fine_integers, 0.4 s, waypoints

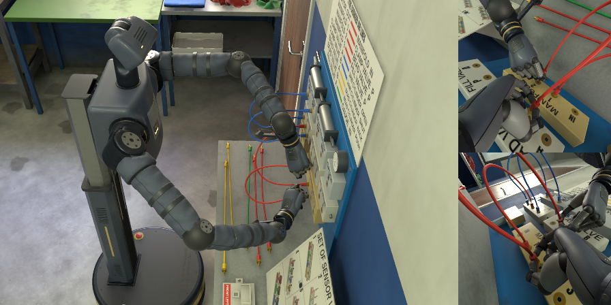R 649 -88 928, 64 57 -52, -4 70 71, 3, tips 18 34 106, 18 58 108, 7 45 62, -10 43 55, -22 42 50. L 647 -36 1035, 57 44 -70, -1 85 53, 2, tips 19 -34 106, 19 -58 108, 6 -45 63, -10 -44 56, -22 -42 50. Base. Camera 407 -1213 2197, -2 73 -68, 100 4 1
64927,-8815,92823,2924,22724,9742,303,1765,3357,10644,1849,5798,10818,668,4521,6247,-971,4344,5536,-2212,4246,5031,64743,-3555,103517,2058,24533,7068,230,1882,-3438,10582,1916,-5802,10760,644,-4533,6276,-1028,-4373,5560,-2199,-4184,5042,0,0,0

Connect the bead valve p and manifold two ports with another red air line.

65771,-8764,92932,2910,22717,9747,0,1805,4170,10235,2038,4810,10225,670,4519,6256,-981,4292,5545,-2181,4254,5039,65556,-3488,103665,2043,24543,7081,0,1987,-4271,10191,2017,-4954,10265,647,-4447,6273,-1047,-4356,5471,-2112,-4074,5167,-20,-1,6
